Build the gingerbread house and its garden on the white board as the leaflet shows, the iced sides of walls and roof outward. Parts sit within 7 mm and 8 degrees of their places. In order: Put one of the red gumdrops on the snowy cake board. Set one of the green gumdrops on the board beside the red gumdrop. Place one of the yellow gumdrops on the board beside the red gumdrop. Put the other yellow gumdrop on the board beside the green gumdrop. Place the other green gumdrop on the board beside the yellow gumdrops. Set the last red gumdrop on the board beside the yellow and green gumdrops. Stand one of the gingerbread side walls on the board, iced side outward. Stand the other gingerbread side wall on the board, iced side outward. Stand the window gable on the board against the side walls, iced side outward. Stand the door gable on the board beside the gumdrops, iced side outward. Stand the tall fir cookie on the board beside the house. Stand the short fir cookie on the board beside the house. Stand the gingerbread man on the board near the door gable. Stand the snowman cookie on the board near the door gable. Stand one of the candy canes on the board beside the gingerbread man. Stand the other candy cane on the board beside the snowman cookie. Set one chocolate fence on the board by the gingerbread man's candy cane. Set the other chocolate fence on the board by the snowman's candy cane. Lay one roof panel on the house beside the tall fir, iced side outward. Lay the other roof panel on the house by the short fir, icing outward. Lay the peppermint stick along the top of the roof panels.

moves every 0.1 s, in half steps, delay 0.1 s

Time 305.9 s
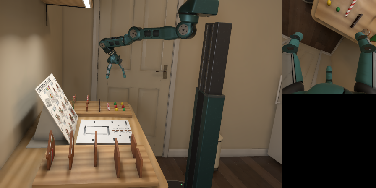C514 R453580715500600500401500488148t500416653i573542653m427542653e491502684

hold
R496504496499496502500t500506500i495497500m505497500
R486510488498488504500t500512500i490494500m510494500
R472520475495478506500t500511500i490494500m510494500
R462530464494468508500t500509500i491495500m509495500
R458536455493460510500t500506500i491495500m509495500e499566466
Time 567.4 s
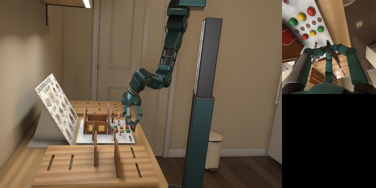C514 R494612544505599490568489427004t500492651i514508652m493504651e531558595

R492508490505510497500
R496502499502504498500
hold
hold
hold
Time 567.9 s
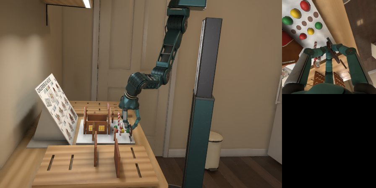C514 R492614542506599492562490422004t500492651i514508652m493504651e529556592

hold
R500502500
R500506500498500498500
R502510500
R502512502498500498500
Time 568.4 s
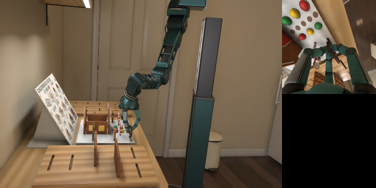C514 R492615542507599492562489423004t500492651i514508652m493504651e529556592

R502512502
R500512500
R500512500
R500510500
R500508500
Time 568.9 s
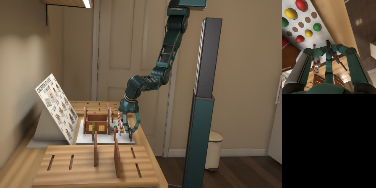C514 R493619542508599491562488423004t500492651i514508652m493504651e529556592

R500508502
R499506504
R499504504
R500506500504500501500
R501508496510500502500
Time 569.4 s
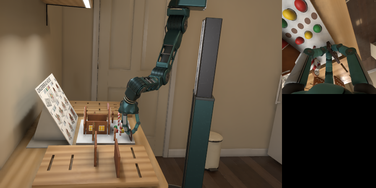C514 R493621543508599492562489422004t500492651i514508652m493504651e529556592

R501508494512500502500
R501508496510500502500
R500508498
R500506500
hold
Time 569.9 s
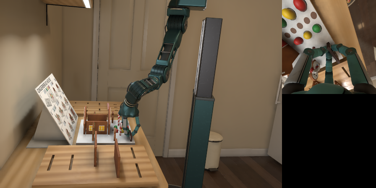C514 R493623542507600499562495422004t500492651i514508652m493504651e528553587

hold
R500500500
Rt500504497i488493493m507496495
Rt500496500i496498497m498501499
Rt500488501i504502499m490506501
Rt500487502i506503500m488507502
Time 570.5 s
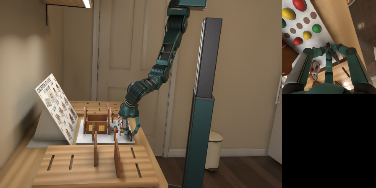C514 R493623542507600499562495422007t500490651i514508652m492505650e528553587

Rt500488502i506503501m488507503
Rt500495501i503502501m494504502
Rt500499500m498501500
hold
hold
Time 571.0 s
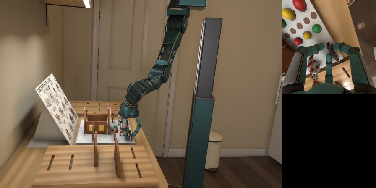C514 R493623542507600499562495422029t500477653i519511653m480511653e528553587

hold
hold
hold
hold
hold
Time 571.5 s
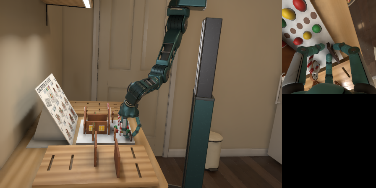C514 R493623542507600499562495422028t500477653i519511653m481511652e528553587

hold
hold
hold
hold
hold
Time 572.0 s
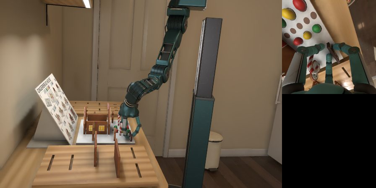C514 R493623542507600499562495422028t500477653i519511653m481511652e528553587

hold
hold
R500484500
R500468500t500497500i502501500m497501500
R502462502496502499500
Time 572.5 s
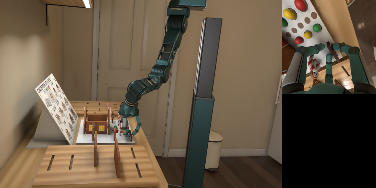C514 R493619542507600499562495422029t500477653i520511653m480511652e528553588

R504464501490504500500t500498500i502501500
R509474498477510504500
R512482492466518505500
R515482489461524502500
R516478483459528500500
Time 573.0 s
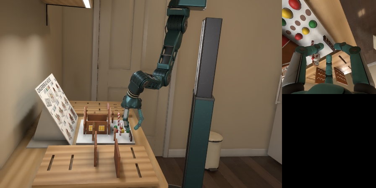C514 R495612540502597475552477418034t500475653i522512653m478513652e532560598

R513478476460532494500
R508480469465536491500
R503484464470538486500
R500486461475540483500
R496486458479542482500
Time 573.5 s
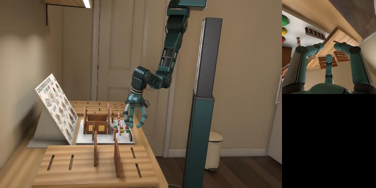C514 R497607530496584446519448417034t500475653i522512653m478513652e533563603

R494484458482542478500
R494482458484542476500
R492480458487542475500
R492478458489542473500
R492476460491542474500
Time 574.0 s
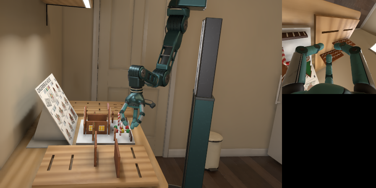C514 R495601518490578438473438427034t500475653i522512653m478513652e528559597

R492472460493542474500
R489468461493542472500
R491466462496542471500
R491464464498542469500
R491460464498542469500
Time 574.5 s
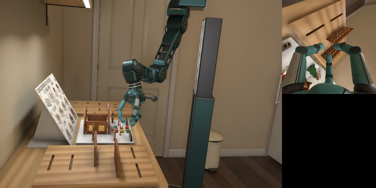C514 R493593507486578439432448449034t500475653i522512653m478513652e522551588

R491460465498540469500
R493458466498540469500
R493456466498540469500
R492458468500540469500
R490456467500540469500
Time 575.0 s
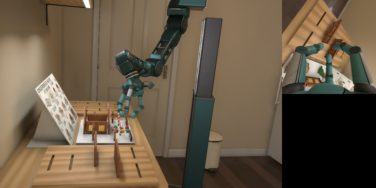C514 R490581498487582444406472481034t500475653i522512653m478513652e516543581

R490456467498540469500
R492454468498540467500
R492454468500540467500
R492454468500540469500
R492454468500540469500
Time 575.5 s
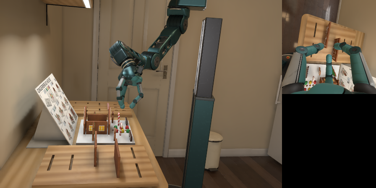C514 R488569489491585449402502519034t500475653i522512653m478513652e511533576

R492454468500538467500
R490454467498538467500
R490454469498538467500
R491454472500536469500
R491458474500534471500
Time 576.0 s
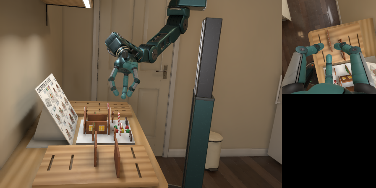C514 R486556480500587451420530552034t500475653i522512653m478513652e508524571

R495466476499528475500
R495474483500522482500
R496480487498516487500
R497490493500508492500
hold
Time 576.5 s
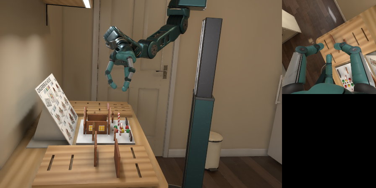C514 R485550475505587450437542566034t500475653i522512653m478513652e507520570

R500498500500502500500
hold
hold
hold
R500506500
R500516500e500516500
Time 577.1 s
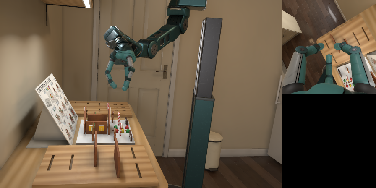C514 R485549475505587450438542566034t500475653i522512653m478513652e507520570

R500526500e500530500
R500534500e500538500
R498540500e500540502
R500552500e500546502
R500552502e500548502
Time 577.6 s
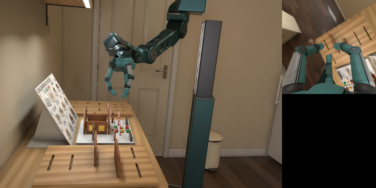C514 R485559475505587450438542566034t500475653i522512653m478513652e507531570

R500548502e500546502
R500544500e500544502
R500542500e500542500
R500542500e500542500
R500542500e500544500
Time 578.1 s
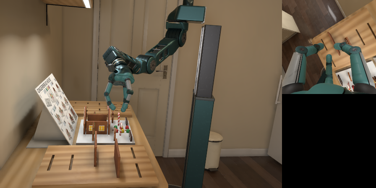C514 R485572475505587450438542566034t500475653i522512653m478513652e507543570

R500542500e500544500
R500542500e500544500
R500544500e500546500
R500546500e500546502
R500544500e500546502
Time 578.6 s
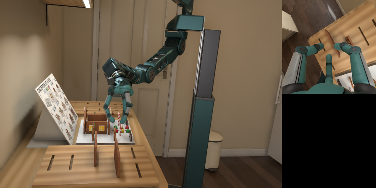C514 R485584475505587450438542566034t500475653i522512653m478513652e507555570

R500544502e500546502
R500544502e500544502
R500542500e500542500
R500540500e500542500
R502536500e500542500
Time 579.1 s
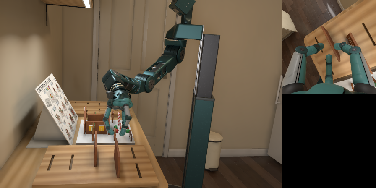C514 R485596475505587450438542566034t500475653i522512653m478513652e507567570

R500528500e500538500
R500518500e498524500
hold
hold
hold
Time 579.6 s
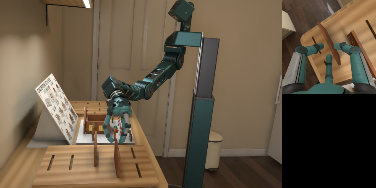C514 R485602475505587450438542566034t500475653i522512653m478513652e507572570

hold
R504518493
R507534485498498500500
R506538481
R504534480
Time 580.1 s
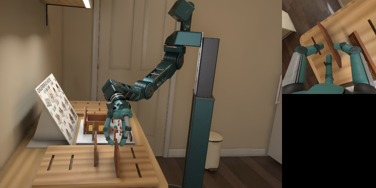C514 R486606473506586450437542566034t500475653i522512653m478513652e507571568

R503524486
R502514492
hold
R500502500
hold
